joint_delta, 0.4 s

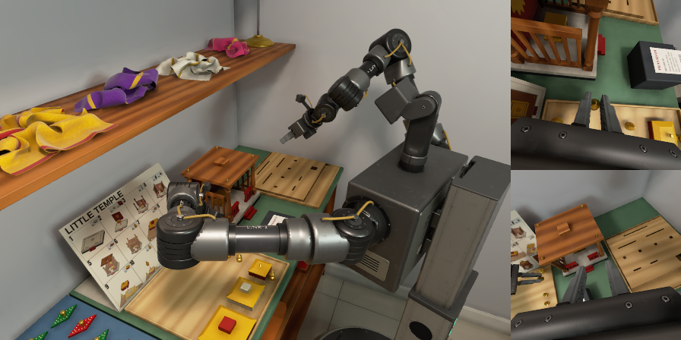R joints 146 7 -110 123 -64 -1 -161, 504 -46 349, 70 8 -71, 11 -99 0, 34. L joints 100 55 -108 101 -44 24 65, 554 256 112, 12 -63 -77, -98 -19 0, 16. Torso joints 640. Base. Camera -200 847 884, 60 -62 -51, -72 -69 0

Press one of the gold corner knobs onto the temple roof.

R499500500500500499500500 L552464573629466386740484 B500500500
